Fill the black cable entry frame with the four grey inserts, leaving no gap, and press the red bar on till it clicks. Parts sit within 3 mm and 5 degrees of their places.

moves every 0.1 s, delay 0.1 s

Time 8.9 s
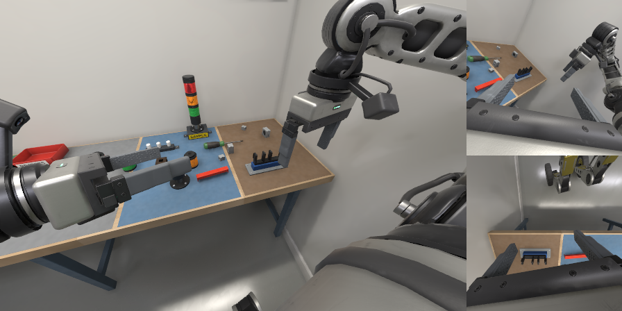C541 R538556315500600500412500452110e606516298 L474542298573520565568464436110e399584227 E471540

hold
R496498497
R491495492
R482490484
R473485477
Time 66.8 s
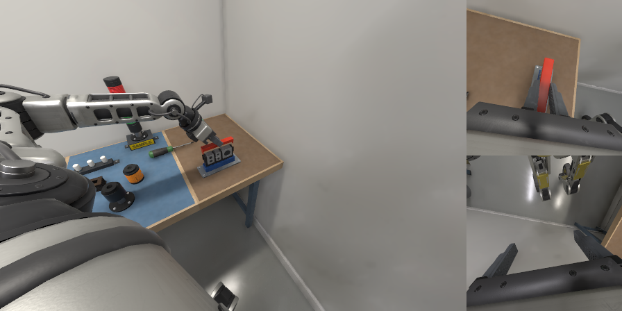C542 R557537251500600500418500557110e590474187 L483587370551580532553500415019e395532314 E535542

hold
hold
L499502500
L499503499500499499500
L500504499
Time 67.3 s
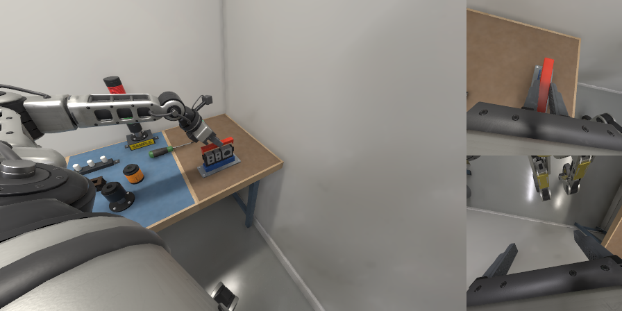C542 R557537251500600500418500557110e590474187 L483588370551580532552500415019e395533314 E535542

L500505500500500500500
L500506500
L500506500
L500505500
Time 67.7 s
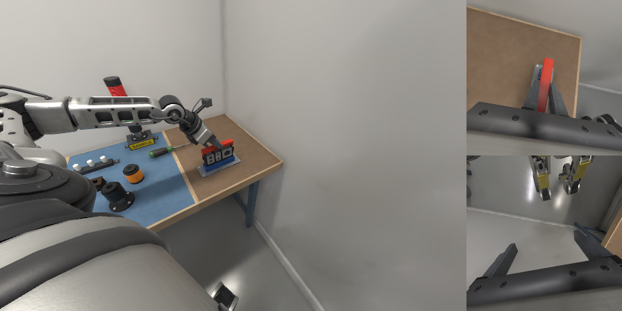C542 R557537251500600500418500557110e590474187 L483590370551580532553500415019e395533314 E535542

L500505500
L500506500
L500506500
L500506500
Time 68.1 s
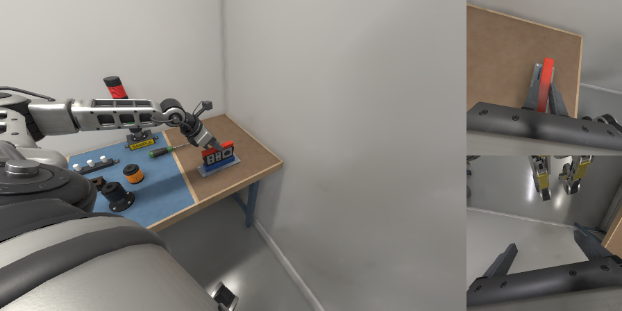C542 R557537251500600500418500557110e590474187 L483593369551580532553500415019e396533314 E535542

L500507500
L500509500
L499511500
L499514500
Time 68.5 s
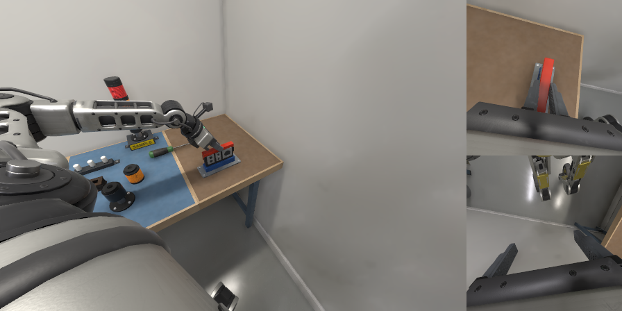C542 R557537251500600500418500557110e590474188 L483593370551579533553501415019e396534314 E535542

L499515501
L499518501
L499520501
hold
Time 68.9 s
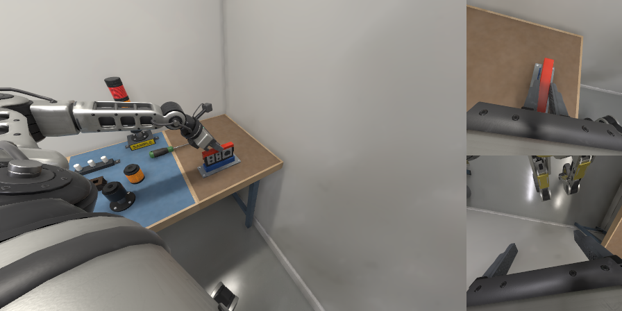C542 R559538248500600500418500557110e592475185 L487594368553578533552501415019e399534313 E535542

hold
L499515501
L499509501
L500504501
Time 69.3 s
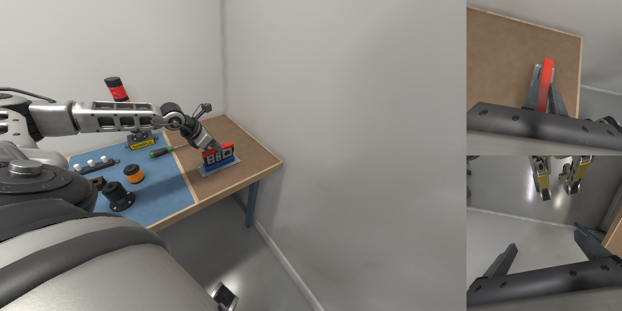C542 R560538248500600500418500557110e592475185 L487594368553578533552501415019e398534313 E535542

L500499501
L500498501
hold
hold
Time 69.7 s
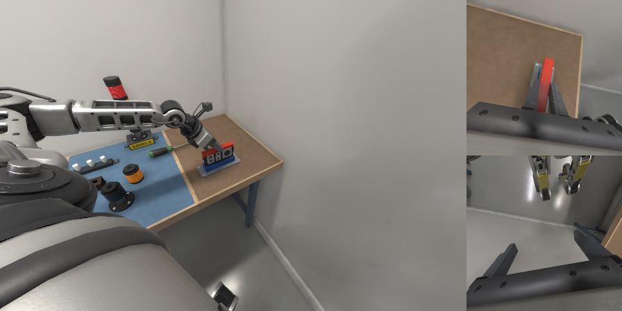C542 R557537251500600500418500557110e590474187 L483593369552579532553500415019e396533314 E535542

L500500500500500500500
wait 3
L500500500500500500523
hold
hold
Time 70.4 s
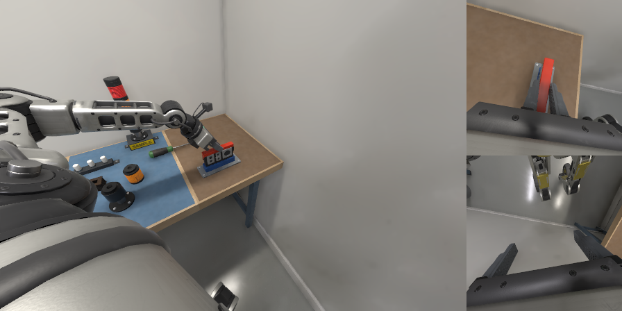C542 R557537251500600500418500557110e590474187 L483593369552579532553500415033e396533314 E535542

hold
L500500500500500500503
L499496500
L498489500500500501507
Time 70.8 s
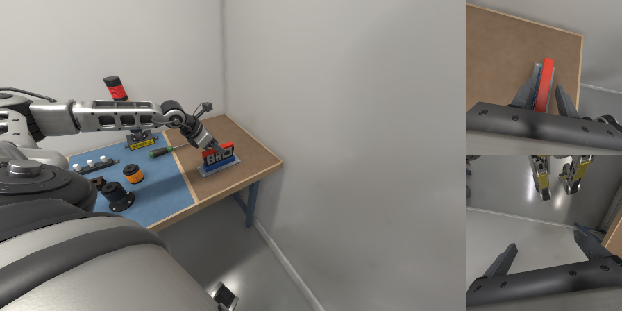C542 R557537251500600500418500557110e590474187 L483593369552579532553500415045e396533314 E535542

L495482497
L490477494500500500507
L484472490
L479469487
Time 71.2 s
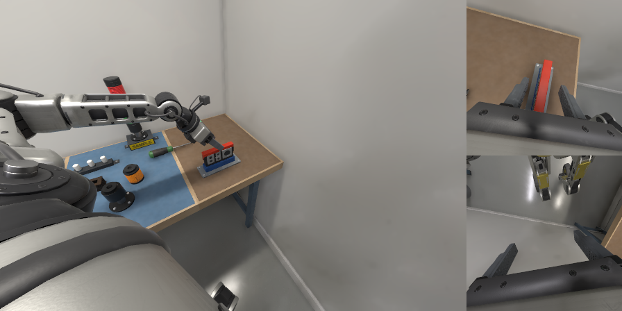C542 R557537251500600500418500557110e590474187 L481586368551580532553500415059e393530311 E535542

L477471486
L478474486
L483480489
L489487493
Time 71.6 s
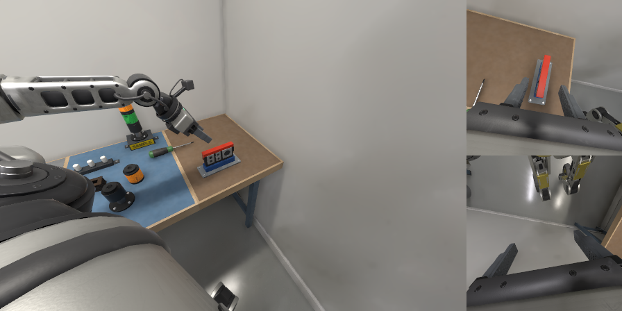C542 R557537251500600500418500557110e590474187 L472573362551579532553500415059e387521300 E535542

L495494497
hold
L500500500
hold
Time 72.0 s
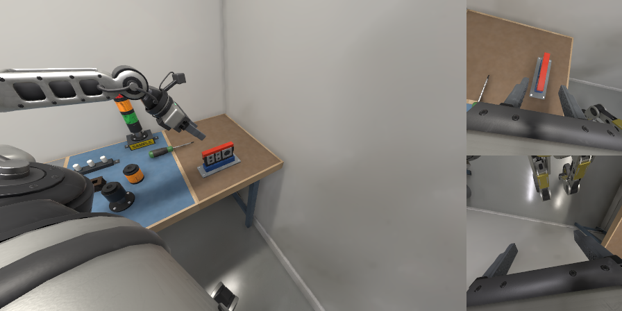C542 R557537251500600500418500557110e590474187 L469570360551580532553500415059e386519296 E535542

hold
hold
hold
hold
